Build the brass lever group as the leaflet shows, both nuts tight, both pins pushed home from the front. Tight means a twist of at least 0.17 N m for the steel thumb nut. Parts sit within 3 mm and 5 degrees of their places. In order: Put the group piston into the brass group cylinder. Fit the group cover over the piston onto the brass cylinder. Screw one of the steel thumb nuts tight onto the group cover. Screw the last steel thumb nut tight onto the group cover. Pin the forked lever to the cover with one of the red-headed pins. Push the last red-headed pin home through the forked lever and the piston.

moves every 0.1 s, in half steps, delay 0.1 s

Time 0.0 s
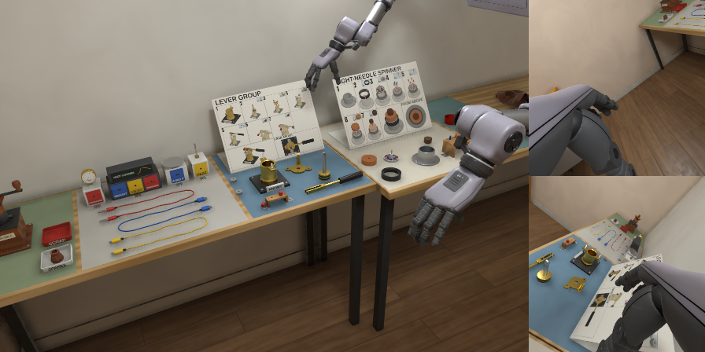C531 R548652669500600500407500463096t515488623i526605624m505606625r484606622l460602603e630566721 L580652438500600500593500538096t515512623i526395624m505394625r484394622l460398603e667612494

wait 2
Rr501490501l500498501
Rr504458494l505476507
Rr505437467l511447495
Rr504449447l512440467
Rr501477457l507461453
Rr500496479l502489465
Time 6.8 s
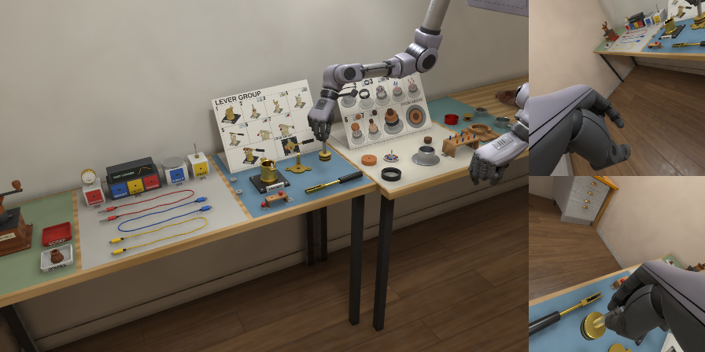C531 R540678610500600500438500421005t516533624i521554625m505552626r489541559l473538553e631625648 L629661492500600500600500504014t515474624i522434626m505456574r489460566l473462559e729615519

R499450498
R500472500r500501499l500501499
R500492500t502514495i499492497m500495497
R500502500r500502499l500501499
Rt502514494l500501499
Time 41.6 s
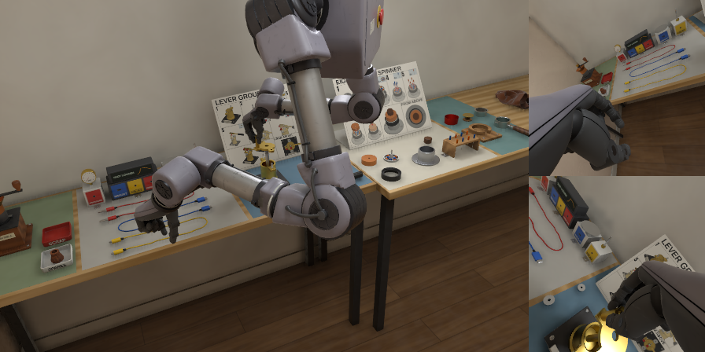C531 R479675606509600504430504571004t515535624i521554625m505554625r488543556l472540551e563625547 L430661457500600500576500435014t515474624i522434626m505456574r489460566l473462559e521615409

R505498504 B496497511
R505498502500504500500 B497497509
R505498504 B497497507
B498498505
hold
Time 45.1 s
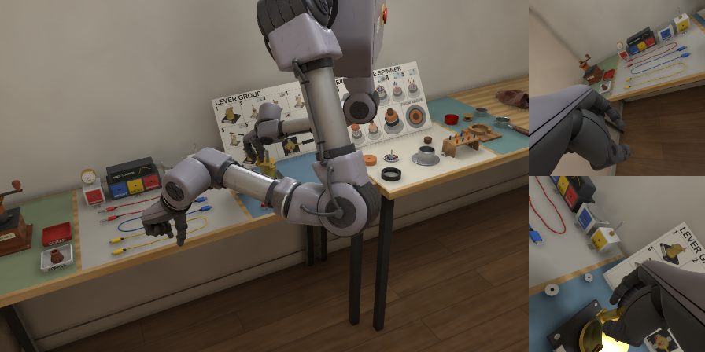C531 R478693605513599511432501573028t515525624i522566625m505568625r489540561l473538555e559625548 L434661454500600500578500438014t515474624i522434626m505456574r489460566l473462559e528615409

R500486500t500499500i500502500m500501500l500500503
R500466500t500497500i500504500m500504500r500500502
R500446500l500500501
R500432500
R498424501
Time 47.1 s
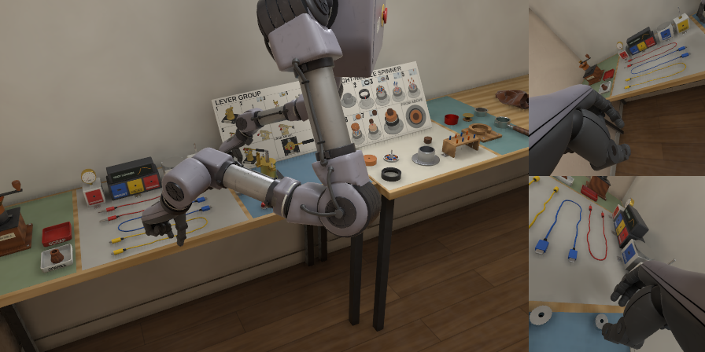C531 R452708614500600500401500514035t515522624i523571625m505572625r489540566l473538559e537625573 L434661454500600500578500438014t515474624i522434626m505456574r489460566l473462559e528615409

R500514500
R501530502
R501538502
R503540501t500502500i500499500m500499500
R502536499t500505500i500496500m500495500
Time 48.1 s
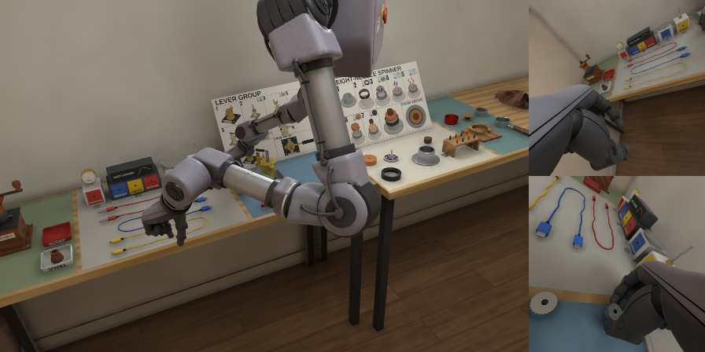C531 R452719615500600500401500514022t515529624i522566625m505565625r489540566l473538559e529623574 L434661454500600500578500438014t515474624i522434626m505456574r489460566l473462559e528615409

Rt500499500i500501500m500495500
Rt500503499i500499500m500499499
Rt501510497i500496499m500497498r500500498l500500499
Rt501514496i500494498m500496497r500500497l500500497
Rt501510498i500496499m500496499
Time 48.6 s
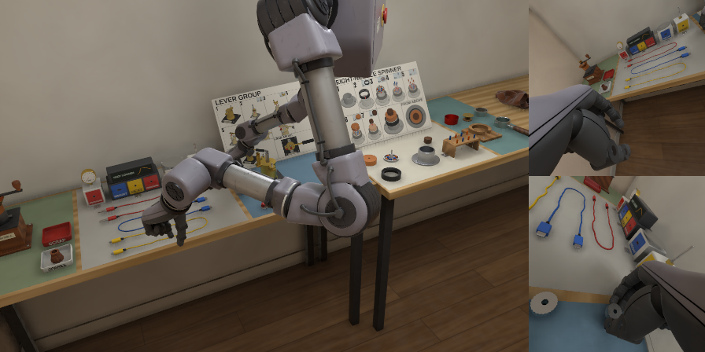C531 R452719615500600500401500514018t515530624i522564625m505563625r489540565l473538559e529623574 L434661454500600500578500438014t515474624i522434626m505456574r489460566l473462559e528615409

Rt501510497i500495498m500495498r500500497
R500496500t501511497r500500497l500500498
R503482501500496500500i499493499m500494498l500500498
R510466502502488499500t501512497r500500497l500500498
R527456504500472500500l500501498
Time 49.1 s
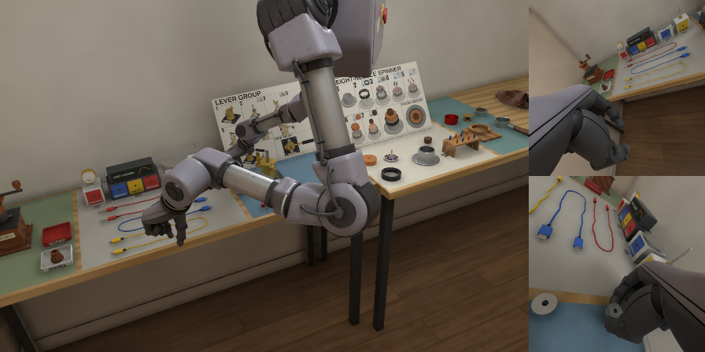C531 R453717615500600500401500512017t515531624i522564625m505563625r489540560l473538555e531624574 L434661454500600500578500438014t515474624i522434626m505456574r489460566l473462559e528615409

R541452505500454500500i499493498m500493498r500501497l500501498
R554446508500440500500t501513496m500493497l500501498
R557444506498434501500t501515495i499492497m500492496l500501498
R557442506497434499500t501516495r500501499
R557442506497434499500m500493497l500501499
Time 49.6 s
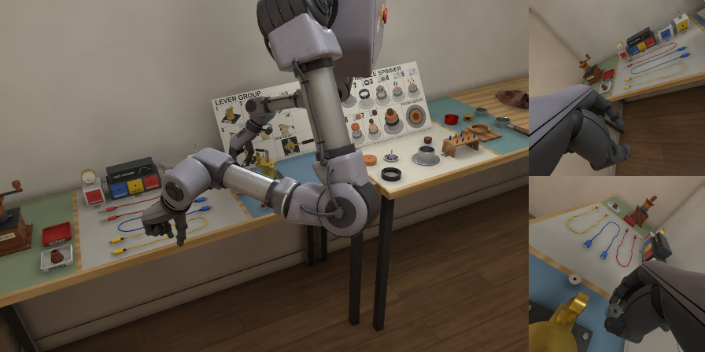C531 R465703616500600501406500466017t515531624i522564625m505562625r488541557l473539552e547622584 L434661454500600500578500438014t515474624i522434626m505456574r489460566l473462559e527615409

R560442507497432499500r500501499l500501499
R560444507497432499500
R553450506497440499500
R546460505497446499500
R532488506497464499500
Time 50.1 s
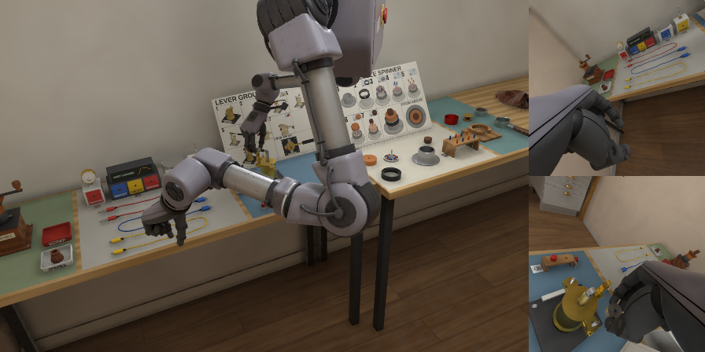C531 R480689617500600501440500420017t515531624i522564625m505562625r488542556l472540551e556615598 L434661454500600500578500438014t515474624i522434626m505456574r489460566l473462559e527615409

R517514502500480500500
R506518499
R500508500499498498500
hold
hold
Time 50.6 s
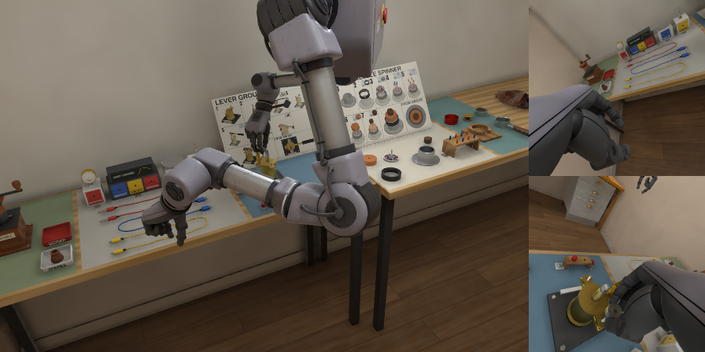C531 R483690618500600500452500412017t515531624i522564625m505562625r488542556l472540551e555614599 L434661454500600500578500438014t515474624i522434626m505456574r489460566l473462559e528615409

R504504503
R505510506
R504512507
R499510503
R500510500
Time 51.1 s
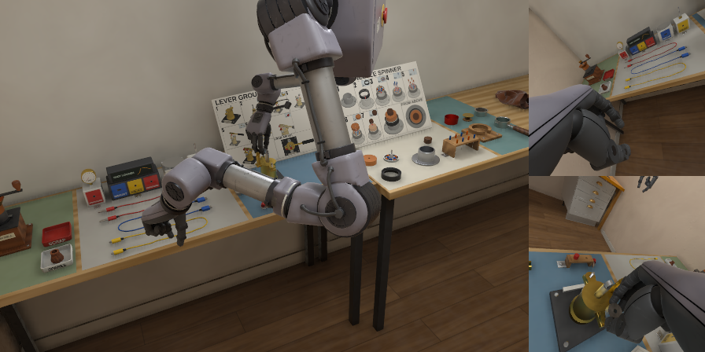C531 R484692619500600500452500412017t515531624i522564625m505562625r488542556l472540551e554614599 L434661454500600500578500438014t515474624i522434626m505456574r489460566l473462559e528615409

R500510500
R500506500
hold
hold
R502506499t501519494i499490497m500491497r500501500
R500510500500506500500t502526490i499487496m500488495
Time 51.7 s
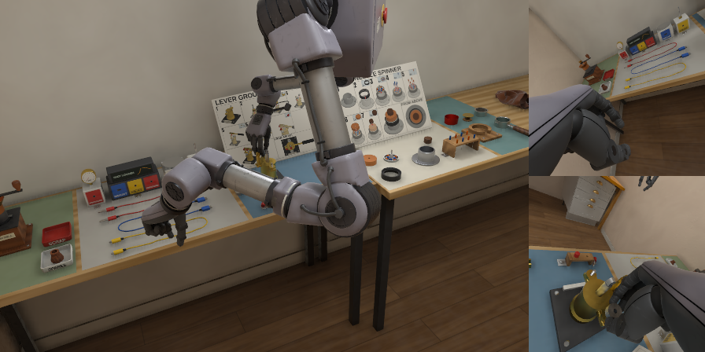C531 R484694619500600500452500412017t515531624i522564625m505562625r488542556l472540551e552615599 L434661454500600500578500438014t515474624i522434626m505456574r489460566l473462559e528615409

R500508500500534500500t502523491i499488496m500489495
R502502499500566500500t502521492i499489496
R502500499501588502500t503519494i499490497m500491496
R502500499501602502500t502514496i499493498m500493497
R502500499501596502500t501505499i500498500m500498500
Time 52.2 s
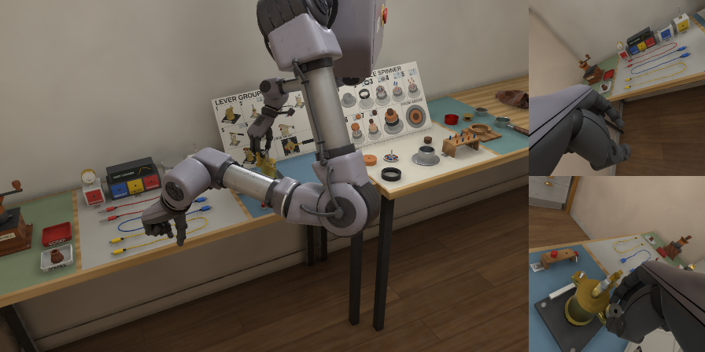C531 R484695619501600500421501439016t514532624i522563625m505562625r488543556l472540551e563614597 L434661454500600500578500438014t515474624i522434626m505456574r489460566l473462559e527615409

R499500498500584500500t499500500i500501500m500500501
R491502500496550500500t500499500m500501500
R481504499491520500500
R475502486t501500499i500501500m500501499
R479502468i500502500m500502500
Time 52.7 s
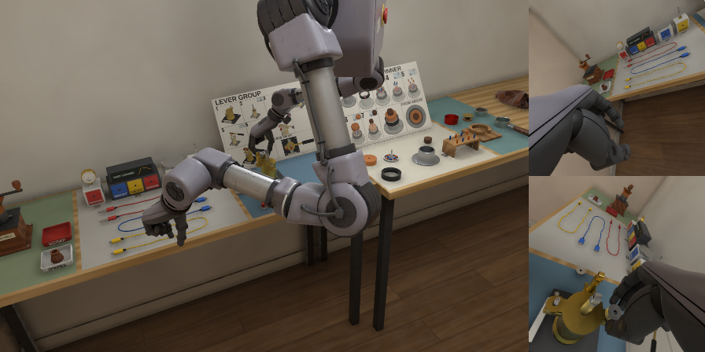C531 R482696619501600496400500493023t513526625i522565625m505564625r488543556l472540551e571616588 L434661454500600500578500438014t515474624i522434626m505456574r489460566l473462559e528615409

R515502467498500501500t502507499i500501500
R546500485t503510498
R541500517t501504499m500501500r500499502l500499502
R507500539t501500500r500498504l500499504
R499502555t500498501m500494498r500498504l500499504
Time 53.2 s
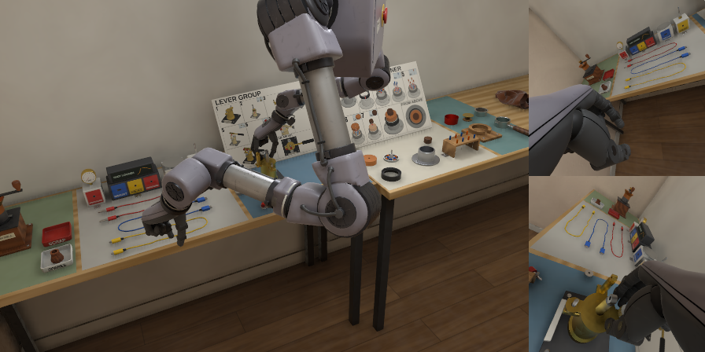C531 R486696614500600494400500493024t515530623i522566625m505572627r488543556l472540551e576614586 L434661454500600500579500438014t515474624i522434626m505456574r489460566l473462559e528615409

R504502554m500492498l500499502
R480502531m500494498
R452502503i499491499m500499500
R463500477m500501500r500500501
R498500467i500499500r500500503l500500503
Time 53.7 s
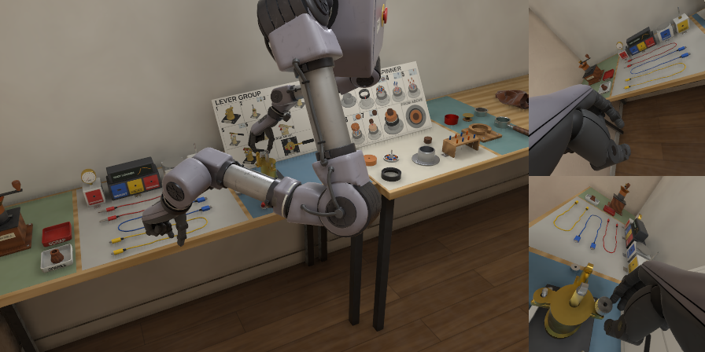C531 R481696623500600495400500493022t515528624i522566625m505564625r488541560l473538554e568615591 L434661454500600500578500438014t515474624i522434626m505456574r489460566l473462559e528615409

R505502459i500501500
R495502453t506504500
R517500464t507507499i500501500
R549498486t505510498
R541500517t501503499r500499501l500499500
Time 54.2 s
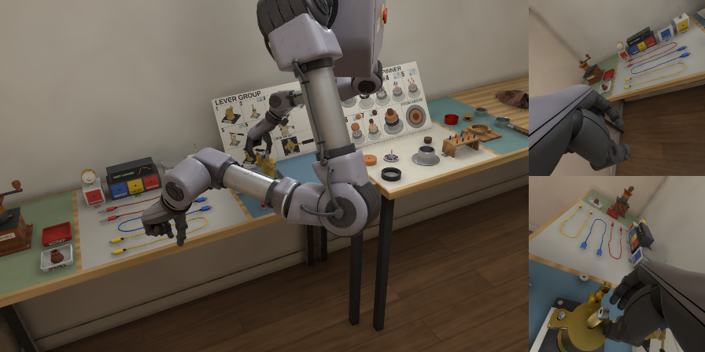C531 R482696614500600495400500493025t515526625i522566625m505566625r489541563l473538557e572617585 L433661454499600500578500438014t515474624i522434626m505456574r489460566l473462559e528615409

R507500539t499499500r500499502l500499501
R499502555t498498501
R504500554m500492498
R479502529m500494498
R452502503i499492498m500499500
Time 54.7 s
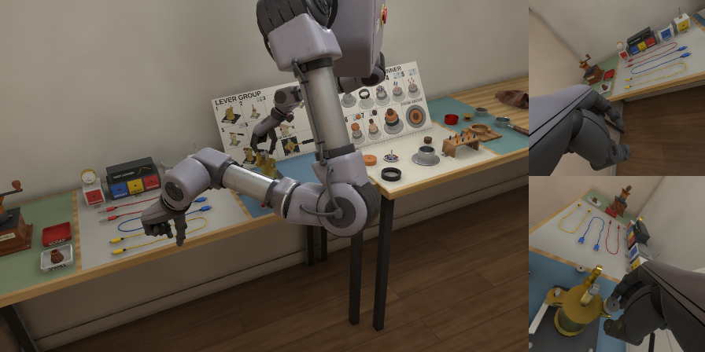C531 R486696622500600495400500493027t515527624i523573626m505566625r489540565l473537558e573613592 L433661454500600500578500438014t515474624i522434626m505456574r489460566l473462559e528615409

R464500478m500501501
R498500467i500499500m500502501l500500501
R505502459i500501500
R495502455t506505499i500501501
R515498465t506508499
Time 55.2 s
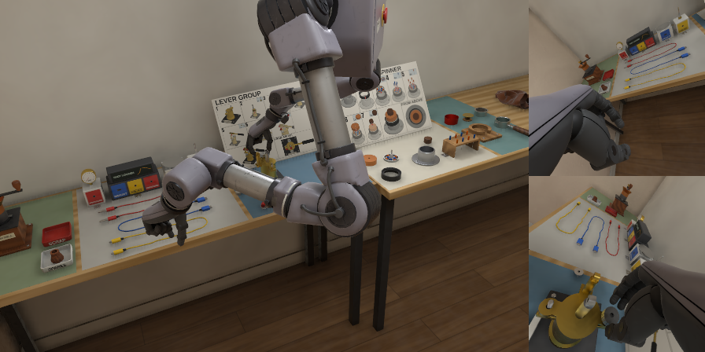C531 R481696618501600495400501493029t510522625i522566625m505566625r489540565l473537559e569617587 L434661455500600500578500438014t515474624i522434626m505456574r489460566l473462559e528615409

R548498484t505510498
R542500516t501503500r500500501
R509500538t499499500
R499502555
R505502556m500492498
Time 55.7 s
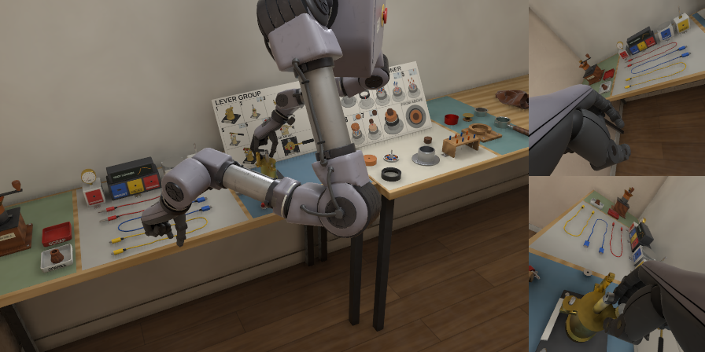C531 R486696616500600495400500493026t516529624i522566626m505573627r489540566l473537559e575614588 L433661454499600500579500438014t515474624i522434626m505456574r489460566l473462559e528615409

R478502532m500493498
R450502504i499491498m500499499
R463500477m500501500
R498500467i500499500
R505502459500500500500t503504500i500501500
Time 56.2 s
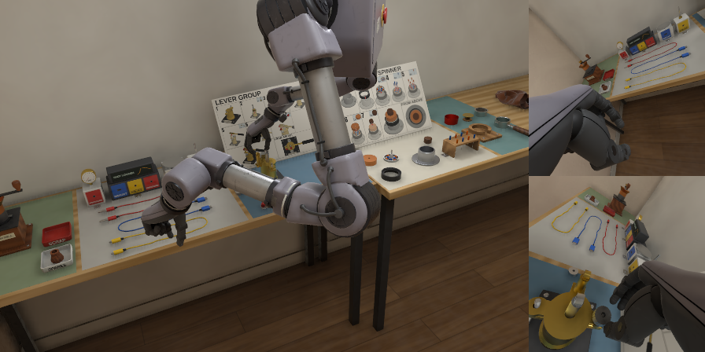C531 R479696622500600495400500493027t512524624i522565625m505565625r489540566l473537559e568616590 L433661454499600500578501438014t515474624i522434626m505456574r489460566l473462559e528615409

R494500454
R517500464t506508500i500501500
R549500486t504510499
R542500516t501504499
R507498539t499500500
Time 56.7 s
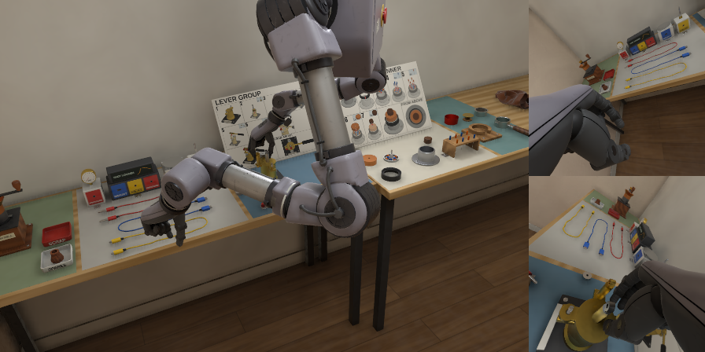C531 R485696614501600495400500493023t516528625i522566625m505567625r489540566l473537559e575615585 L434661454500600500578500438014t515474624i522434626m505456574r489460566l473462559e527615409

R499500555t499498500
R504500554t499498500m500492498
R478502532m500493498
R450502504i499491499m500499500
R463500477
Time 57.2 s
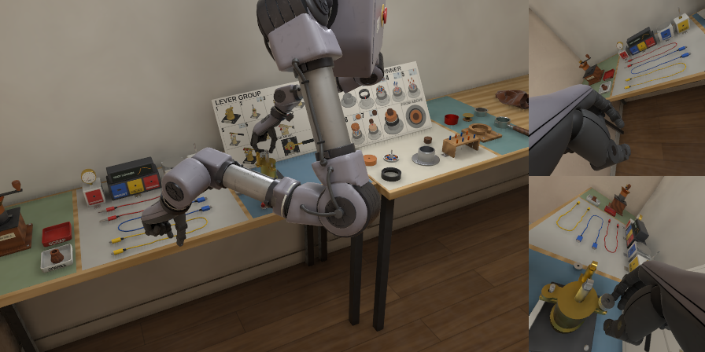C531 R485696624500600495400500493025t515527624i523570626m505565625r489540566l473537559e571614592 L434661454500600500578500438014t515474624i522434626m505456574r489460566l473462559e528615409

R500500466i500499500m500502501
R507502458t503504500i500501500
R494502454t505505500
R515500465t506508499
R549498486t504510499
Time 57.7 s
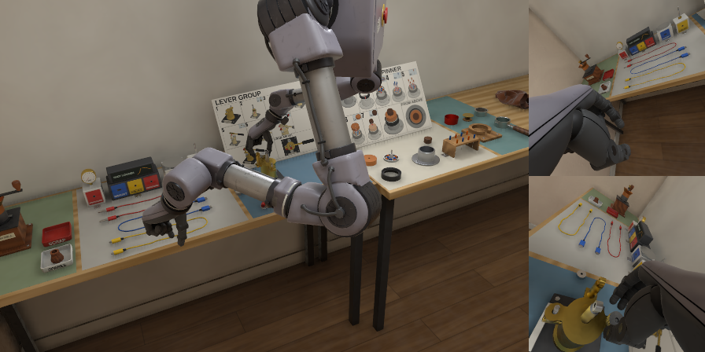C531 R481696616501600495400501493031t513521625i522566625m505566625r489540566l473537559e570617585 L434661454500600500578500438014t515474624i522434626m505456574r489460566l473462559e528615409

R543500518t501503500
R507500539t499499500
R499502555
R506500554m500492498
R478502532m500493498
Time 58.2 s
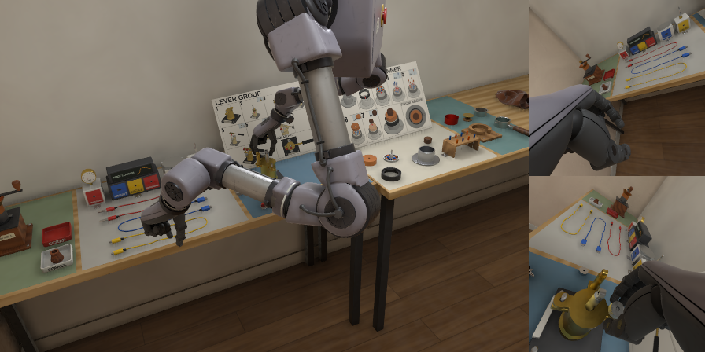C531 R485696619500600495400499493027t516528624i523571626m505570626r489540566l473537559e574614590 L433661454499600500579501438014t515474624i522434626m505456574r489460566l473462559e528615409

R451502506i499491498m500499499
R463500477m500501500
R500500466i500499500
R505502459i500501501
R495502453t505504500
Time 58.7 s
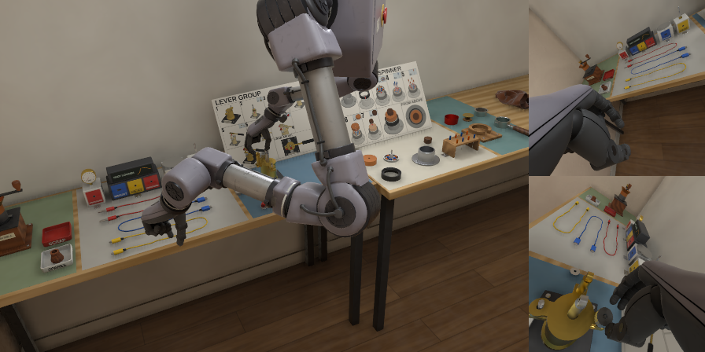C531 R481696620501600496400500493027t510524624i522565625m505566625r489540566l473537559e569616589 L434661455500600500578501438014t515474624i522434626m505456574r489460566l473462559e528615409

R517500464t506507499m500501500
R549498486t505510499
R541500517t501503500
R507500539t499500500
R499500555m500493499
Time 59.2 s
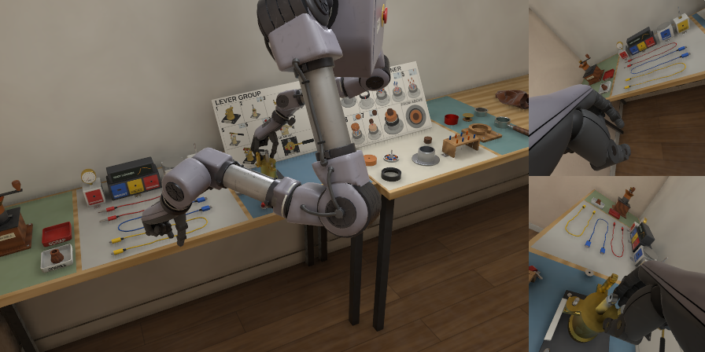C531 R487696614500600495400500493026t517529624i522566626m505572626r489540566l473537559e576615586 L434661454500600500578500438014t515474624i522434626m505456574r489460566l473462559e528615409

R504500554t499499500m500492499
R477502530m500493498
R449502506i499491498m500499500
R453500493m500501500
Ri500499500
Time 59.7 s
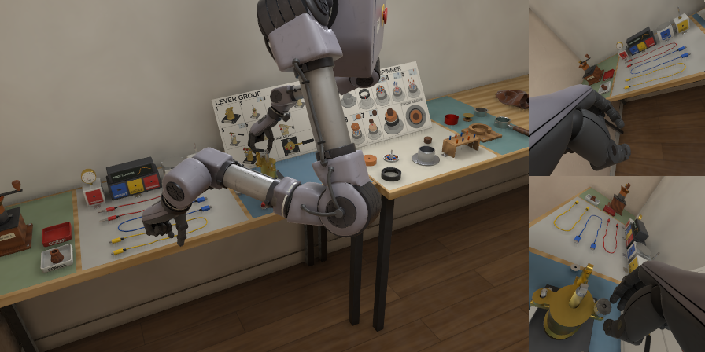C531 R481696623500600495400500493023t515528624i522567626m505564625r489540566l473537559e568615591 L434661454500600500578500438014t515474624i522434626m505456574r489460566l473462559e528615409

R497500499i500501500
Rm500501500
R500500496t501504499
R509500484t502504499
R517500468t502505499
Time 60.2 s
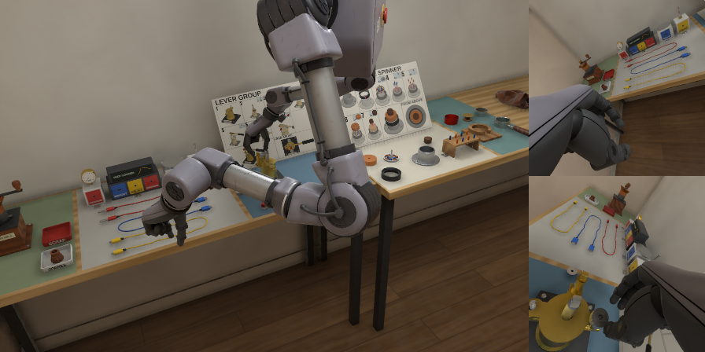C531 R479696623501600495400500493027t514525625i522566625m505566625r489540566l473537559e566616590 L434661454500600500578500438014t515474624i522434626m505456574r489460566l473462559e528615409

R507502458t504504500
R497502452t507505500
R516500462t508509499
R546498485t506511498
R542500516t501502499
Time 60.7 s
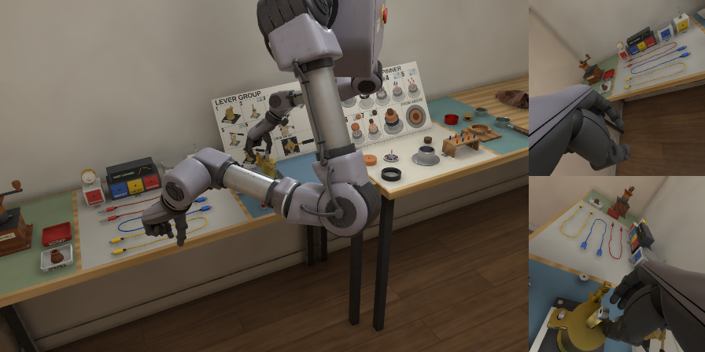C531 R481696614500600495400500493024t516527625i522566625m505566625r489540566l473537559e571617585 L433661454499600500578500438014t515474624i522434626m505456574r489460566l473462559e528615409

R509500538t498498500
R499502555t497497501m500493499
R504502554m500492498
R478502532m500493498
R451500506i499491499m500499500
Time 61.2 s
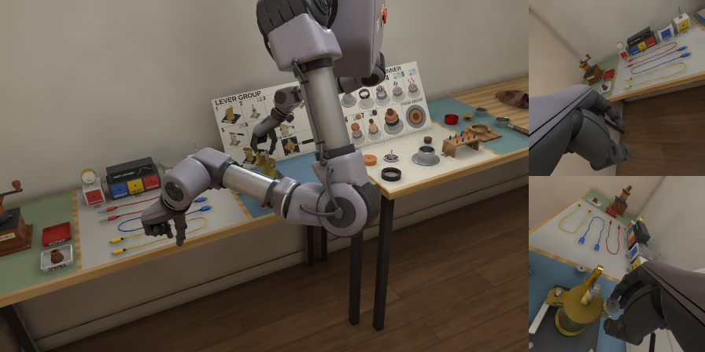C531 R486696622500600495400500493027t515528624i523574626m505566625r489540566l473537559e573613592 L433661454500600500578500438014t515474624i522434626m505456574r489460566l473462559e528615409

R464500478m500501500
R498500467i500499500
R505502459i500501500m500501500
R495502453t506504499
R519502458t509506499
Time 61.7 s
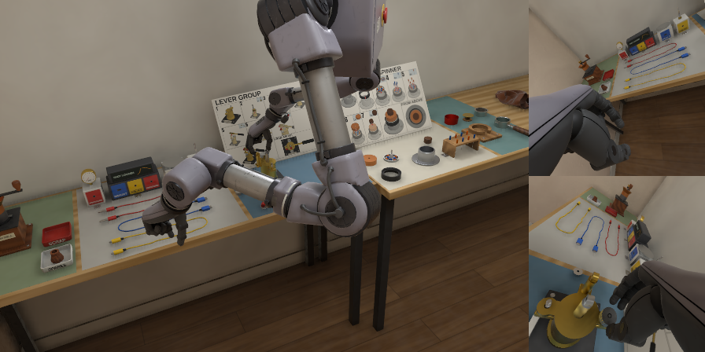C531 R481696619501600496400501493028t508523625i522566625m505566625r489540566l473537559e569617587 L434661455500600500578500438014t515474624i522434626m505456574r489460566l473462559e528615409

R550502474t512512499
R541500513t504506499
R506498542t499501500
R499500555t498499501
R504500559t498498501m500492498
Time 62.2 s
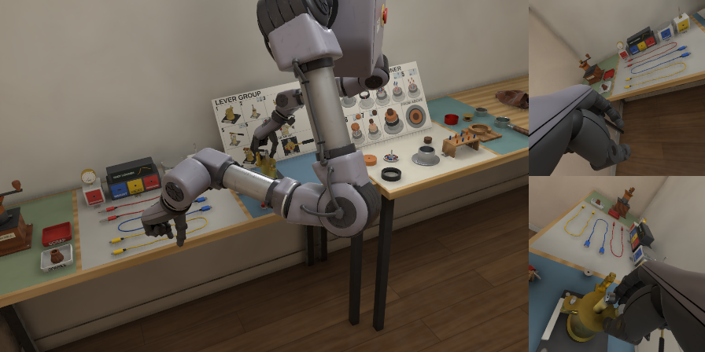C531 R486696616500600494400500493026t517529624i522566625m505573627r489540566l473537559e575614588 L433661454500600500579500438014t515474624i522434626m505456574r489460566l473462559e528615409

R478502532m500493498
R450500504i499491499m500498500
R464500478m500501500
R498500467i500499500
R505502459t503504499
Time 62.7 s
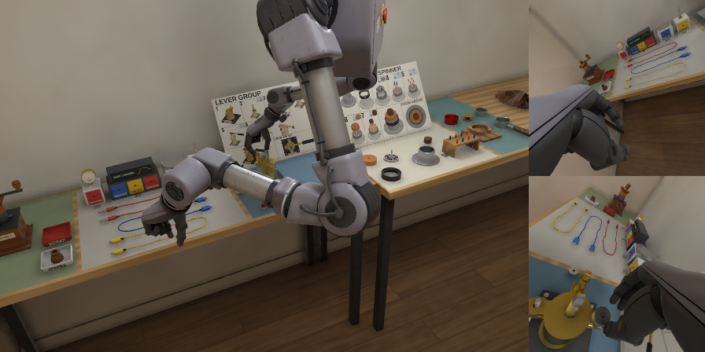C531 R479696622500600495400500493027t512523625i522566625m505565625r489540566l473537559e568616590 L433661454499600500578501438014t515474624i522434626m505456574r489460566l473462559e528615409

R494502454t505505499i500501500
R517500464t506508499
R549498486t505511499
R542500516t501504500
R506500537t499500500
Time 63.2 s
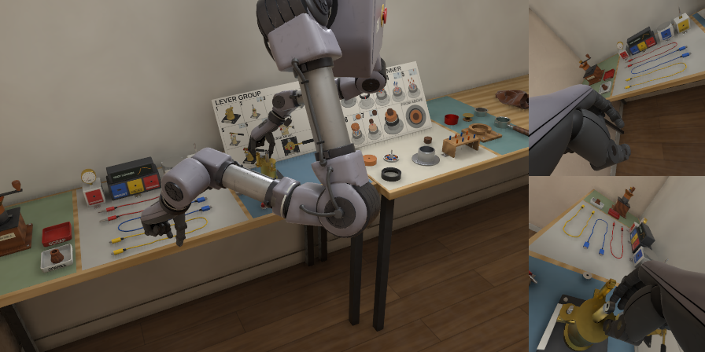C531 R485696614501600495400500493023t516528624i522566625m505567625r489540566l473537559e575615585 L434661454500600500578500438014t515474624i522434626m505456574r489460566l473462559e527615409

R499502555t498498500
R506500558t499497500i500501500m500493498
R491500530m500494499
R473500501502494499500i499492498m500499500
R480502474505462502500i499494498m500501500
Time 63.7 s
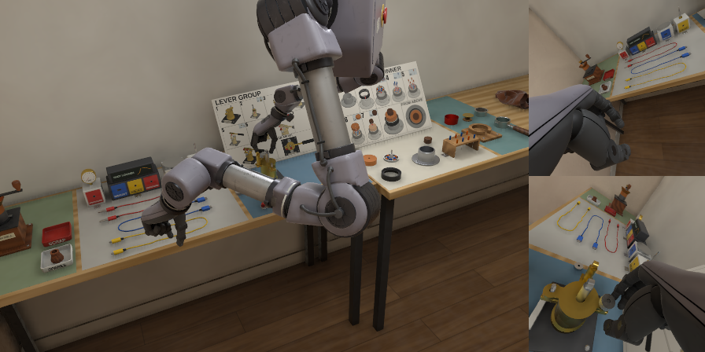C531 R485696623500600495400500493027t515527624i523571626m505566625r489540566l473537559e572613592 L434661454500600500578500438014t515474624i522434626m505456574r489460566l473462559e528615409

R498502467510426502500t500501500i500497500m500499500
R508500480508400503500t499500500i500497500m500496500
R503500492503392501500i500497501
R500496500498406501500t500503500i500499500m500499500
R502498499497436499500t501516496i500494498m500495498r500500498l500500499
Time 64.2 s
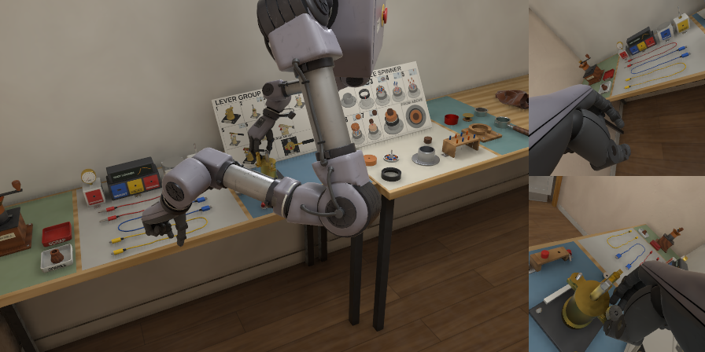C531 R483697618500600501426501433022t515527624i522564625m505563625r489540566l473537559e561615596 L434661454499600500578500438014t515474624i522434626m505456574r489460566l473462559e528615409

R500500500497492499500t503527491i499489496m500490495r500500497l500500497
R497500499500548500500t503531487i499487495m500487494
R496500497500584500500t503529488r500500497
R495500498500596500500t503522493i499492498m500489496r500500497l500500498
R494500501501600502500t506522492m500488495l500500498
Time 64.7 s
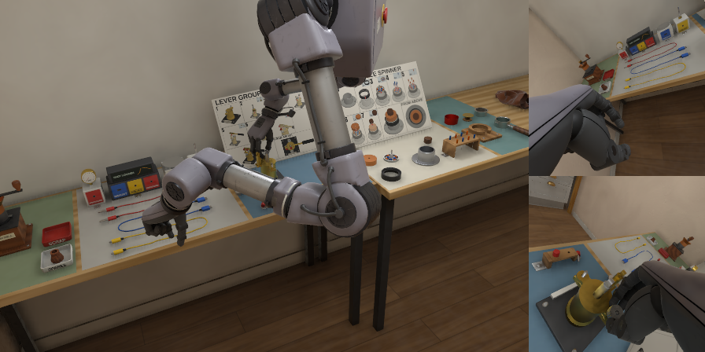C531 R484697618501600500422501438016t512531624i522560624m505563625r489540563l473537556e562614596 L434661454500600500578500438014t515474624i522434626m505456574r489460566l473462559e528615409

R494500501501602502500t508524492r500500497l500500498
R495498503501600502500l500501498
R495498503503598501500t508518494i500495498m500491496
R496500505503590501500t503507499i500498500m500496499r500500501l500499500
R497500506503576501500t501500500i500501500m500499500l500499501
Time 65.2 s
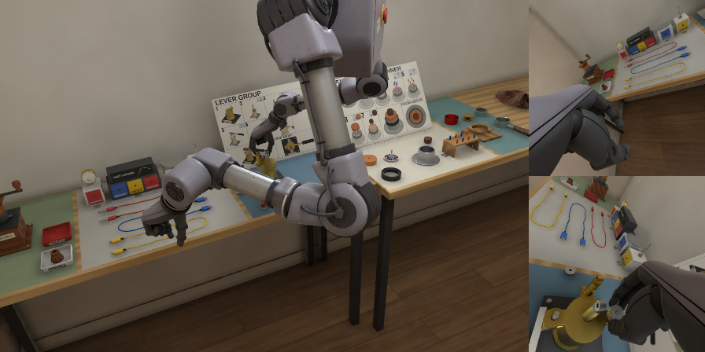C531 R483696618501600499403501524017t509530624i522560624m505563625r489540559l473538553e573619578 L434661454500600500578500438014t515474624i522434626m505456574r489460566l473462559e528615409

R498500505503522501500t499500500m500501500
R500500500502462499500t499500500i500501500
R503500501502424499500i500501500m500502500
R502500499500408500500t500499499i500503500m500503500
R502500499498400501500t500499499i500503500m500502500
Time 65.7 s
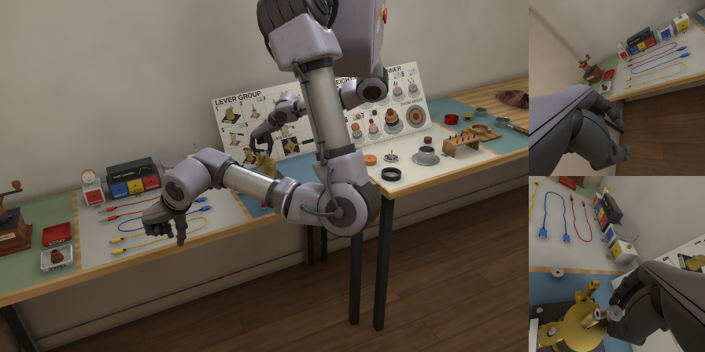C531 R483697618501600500403500526021t510527624i522562625m505565625r489540560l473537554e573619576 L434661454500600500578500438014t515474624i522434626m505456574r489460566l473462559e528615409

R500498500498398501500t505502500m500499500r500500506l500500505
R500496500498398501500t505500501i500502501m500496501
R502498499497396499500
R502498499497404499500t502509498i500497499m500497498r500500501
R501498497497418499500t503523493i499488496m500491495r500500497l500501498
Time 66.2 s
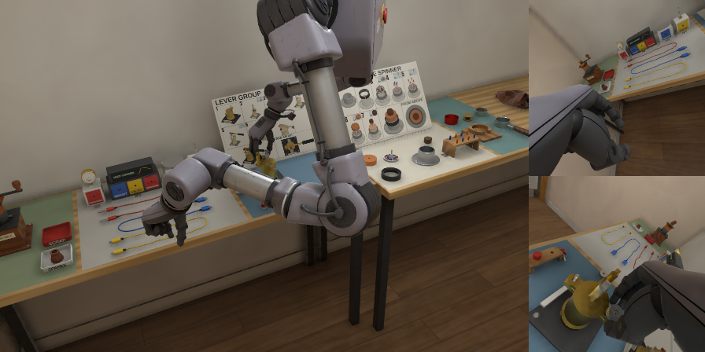C531 R483697618500600501420501439023t514527625i522566626m505563626r489540566l473537559e563615595 L434661454500600500578500438014t515474624i522434626m505456574r489460566l473462559e528615409

R504500495497470499500t504533487i499482494m500487493l500500497
R498498496497534499500m500486494r500500497
R500500496498576501500i499487496m500488495r500500497l500500498
R498500496500594500500i499488496l500500498
R495498498500600500500t507528490i499490497m500488495r500500497l500500498
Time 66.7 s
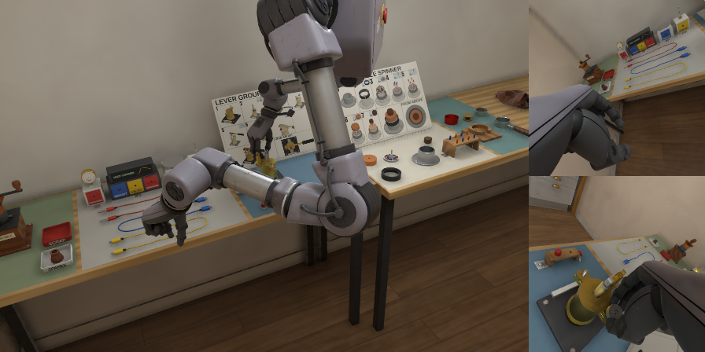C531 R484697618501600500424501435016t512531624i522561624m505562624r489540562l473537556e561615596 L434661454500600500578500438014t515474624i522434626m505456574r489460566l473462559e528615409

R494498501501606502500t510524491i499492497m500489495r500501497l500500498
R495498503502604504500t514521493i500494498m500491496l500501498
R496498497502602504500t514517495i499494498m500495498r500501498l500501498
R497498495499596503500t514513497i499493498m500497499r500501498l500501498
R495498494501588502500t511512497m500499500
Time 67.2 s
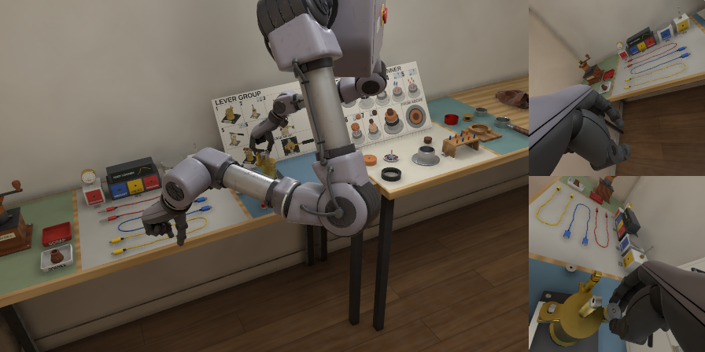C531 R483697619501600500402501519014t510532623i522563625m505559623r488541558l473538553e573618579 L434661455500600500578500438014t515474624i522434626m505456574r489460566l473462559e527615409

R494500497502558504500m500497499r500501499l500501499
R495500498504526503500t505515495m500495498r500501499
R496498500501508502500t505518494l500501499
Rt505520494i499493498m500493498
Rt505520494
